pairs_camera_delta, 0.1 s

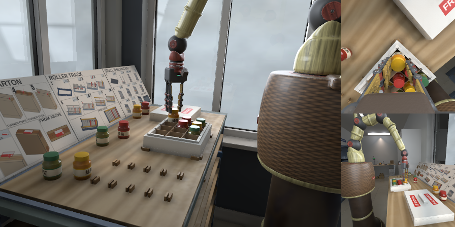R 16 -27 1121, -5 97 26, 89 -8 46, 40. Base. Camera 395, 6 -97 -26

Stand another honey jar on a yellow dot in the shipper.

position x=-1 y=+22 z=+5 rotation rx=+0.1 ry=-0.1 rz=+0.2 grip=-8 | base forward=+0 left=+0 turn_left=+0.0
